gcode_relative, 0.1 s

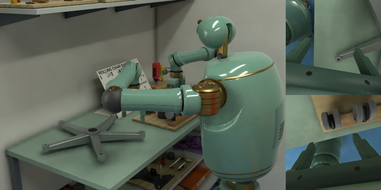R 411 -254 163, 0 0 -100, -14 -99 0, 82. L 463 109 183, 0 -1 -100, 98 -17 0, 95. Base. Camera -261 1361 750, 45 -84 -31, -88 -47 -2

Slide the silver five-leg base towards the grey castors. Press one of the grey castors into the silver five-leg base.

T1 G91 G1 X8.0 Y-0.7 Z-8.5 A0.0 B0.0 C0.0 S73.8
T2 G91 G1 X20.5 Y-1.6 Z-2.8 A0.0 B0.0 C0.0 S83.9
